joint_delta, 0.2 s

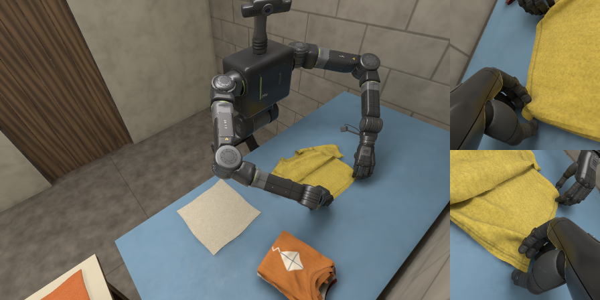R joints 70 38 -91 74 118 -56 -78, 476 -137 816, -1 5 -100, -13 99 5, 27, tips 15 26 125, 21 67 126, 4 67 126, -12 68 121, -28 71 109. L joints 78 44 -106 92 87 -26 -13, 489 135 817, 3 -3 -100, -53 85 -4, 27, tips 15 -26 124, 21 -68 125, 4 -68 125, -12 -68 122, -27 -71 109. Torso joints 324. Base. Camera 756 -721 1712, -61 39 -69, 61 79 -9

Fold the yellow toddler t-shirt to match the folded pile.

R498499500498500501498499t500500500m500500500r500500500l500500500 L496499501496502502495501t500500500i500501500m500500500r500500500l500500500
